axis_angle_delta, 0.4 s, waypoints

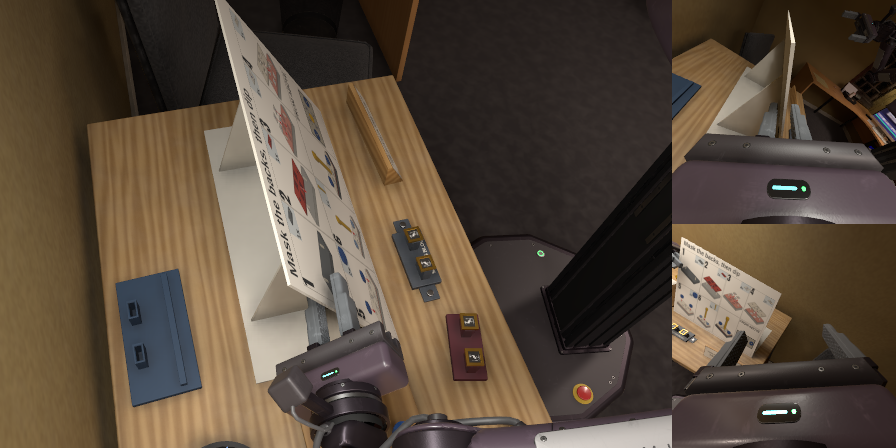R 468 -261 1230, 80 44 -41, 58 -73 36, 110. L 573 259 1048, 4 -97 -22, -85 -15 50, 18. Base. Camera 626 519 1607, -10 -52 -85, -99 9 7

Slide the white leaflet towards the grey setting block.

right position: 0.0 0.0 0.0; rotation: 0.27 -0.96 0.08 0.1
left position: 0.0 0.3 0.0; rotation: -0.98 0.17 0.03 0.2; gripper: 2.6
base: 0.0 0.0 0.0
